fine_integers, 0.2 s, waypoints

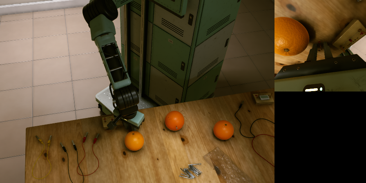R 610 403 14, -13 -4 -99, 27 -96 0, 22. Camera 1112 945 1065, -47 -47 -75, -72 69 1
60988,40341,1423,30871,4179,-2123,2189

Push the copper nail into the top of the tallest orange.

61031,40265,1140,30879,4185,-2094,0
